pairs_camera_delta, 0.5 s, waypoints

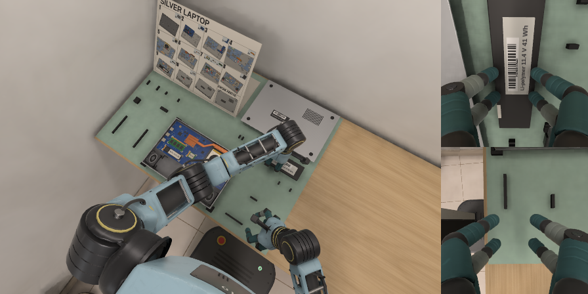R 116 249 799, -31 8 95, 56 -79 25, 38, tips 19 -27 131, 19 27 131, -19 27 131, -19 -27 131. L 206 41 924, 5 33 94, -56 79 -25, 40, tips 19 28 131, 19 -28 131, -19 -28 131, -19 28 131. Base. Camera 916, -5 -33 -94

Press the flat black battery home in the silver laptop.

R: position x=+0 y=+0 z=+0 rotation rx=+0.0 ry=+0.0 rz=+0.0 grip=-1 index index_x=+0 index_y=+0 index_z=+0 middle middle_x=+0 middle_y=+0 middle_z=+0 ring ring_x=+0 ring_y=-1 ring_z=+0 | L: position x=+0 y=-1 z=-3 grip=-17 thumb thumb_x=+0 thumb_y=-24 thumb_z=-8 index index_x=+0 index_y=+36 index_z=-15 middle middle_x=+0 middle_y=+35 middle_z=-15 ring ring_x=+0 ring_y=-35 ring_z=-15 | base forward=+0 left=+0 turn_left=+0.0
